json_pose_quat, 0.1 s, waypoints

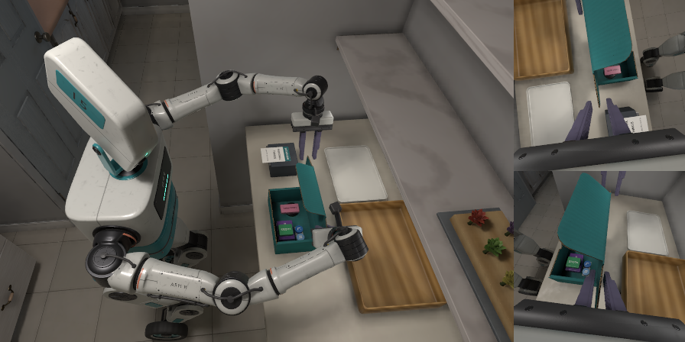R 622 -84 160, -4 57 -82, 100 7 0, 20. L 602 187 197, 2 -21 -98, -100 -7 0, 34. Base. Camera 395 -545 1089, 2 60 -80, 100 -3 1
{"right": {"position": [0.622, -0.084, 0.160], "rotation": [0.217, -0.652, -0.697, -0.204], "gripper": 0.020}, "left": {"position": [0.602, 0.187, 0.197], "rotation": [0.073, 0.725, -0.680, 0.079], "gripper": 0.034}, "base": [0.000, 0.000, 0.000]}

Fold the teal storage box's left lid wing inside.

{"right": {"position": [0.621, -0.109, 0.165], "rotation": [0.156, -0.666, -0.714, -0.148]}, "left": {"position": [0.602, 0.183, 0.173], "rotation": [0.070, 0.727, -0.679, 0.077]}}
